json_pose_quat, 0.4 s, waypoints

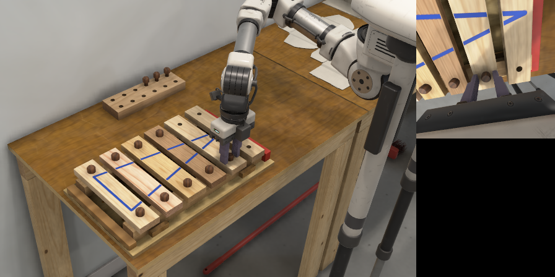R 412 319 82, 1 0 -100, 0 -100 0, 31. Base. Camera -293 1127 994, 54 -56 -63, -69 -72 4
{"arm": {"position": [0.412, 0.319, 0.082], "rotation": [0.002, -1.000, -0.001, -0.003], "gripper": 0.031}, "base": [0.000, 0.000, 0.000]}

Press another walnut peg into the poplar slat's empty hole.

{"arm": {"position": [0.412, 0.319, 0.088], "rotation": [-0.002, -1.000, -0.001, 0.000]}, "base": [0.000, -0.001, 0.000]}
